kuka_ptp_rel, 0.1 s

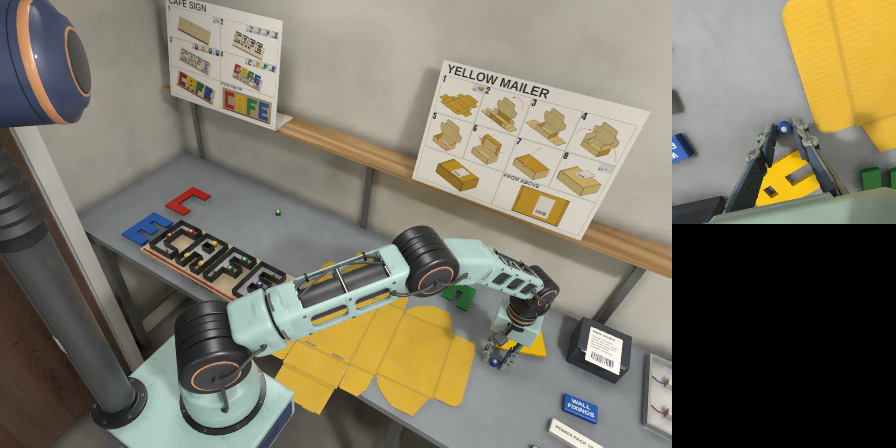R joints 39 71 1 54 -1 56 -39, 538 -416 804, -1 0 -100, 0 100 0, 29. Torso joints 394. Base. Camera -203 -332 1760, 66 36 -66, 52 -85 5

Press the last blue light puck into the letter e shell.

GRIP(8.7)
